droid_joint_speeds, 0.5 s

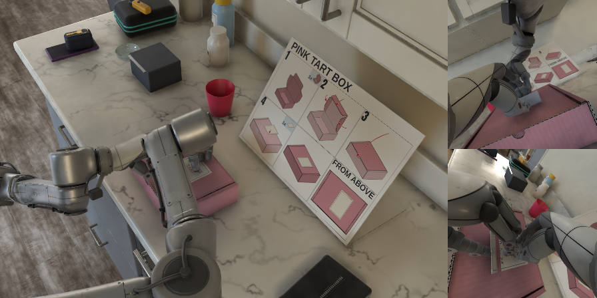R joints 81 46 -72 98 75 -54 25, 716 -40 81, 1 0 -100, 67 74 1, 14, tips 16 35 135, 26 66 136, 6 65 136, -11 65 131. L joints 35 16 -47 116 -20 -66 63, 654 -34 92, 63 -32 -71, -73 7 -68, 18, tips 15 -32 135, 25 -66 135, 7 -66 135, -12 -67 131. Torso joints 680. Base. Camera 237 -742 976, 44 55 -71, 78 -62 0

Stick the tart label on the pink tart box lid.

[0.00, 0.01, 0.00, 0.04, -0.01, -0.01, 0.03, 0.89, 0.001, 0.002, -0.002, 0.000, 0.000, 0.000, 0.002, -0.001, -0.001, 0.000, 0.000, 0.000, -0.03, 0.00, -0.01, 0.06, -0.02, -0.04, -0.01, 0.82, 0.000, 0.000, 0.000, 0.000, 0.000, 0.000, 0.000, 0.000, 0.000, 0.000, 0.000, 0.000, 0.000, 0.000, 0.000, 0.000]
